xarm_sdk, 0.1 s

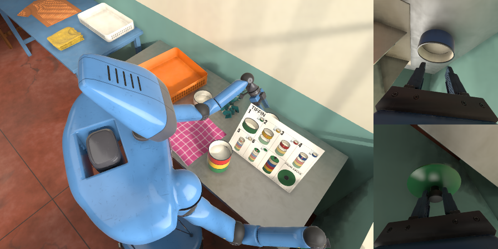R 565 -546 112, 40 -18 -90, 41 91 0, 32. L 772 180 127, 37 -55 -75, 83 56 0, 49. Base. Camera -23 -505 1298, 23 53 -81, 92 -40 -1
right.set_servo_cartesian([565.5, -545.9, 112.3, 179.9, 25.9, 155.7])
right.set_gripper_position(293)
left.set_servo_cartesian([771.9, 179.6, 126.8, -179.9, 41.5, 124.1])
left.set_gripper_position(442)
base.move(0.0, 0.0, 0.0)

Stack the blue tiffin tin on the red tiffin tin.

right.set_servo_cartesian([565.1, -546.2, 112.4, 179.9, 25.9, 155.6])
right.set_gripper_position(0)
left.set_servo_cartesian([775.7, 172.5, 116.4, -179.9, 41.5, 124.1])
left.set_gripper_position(487)
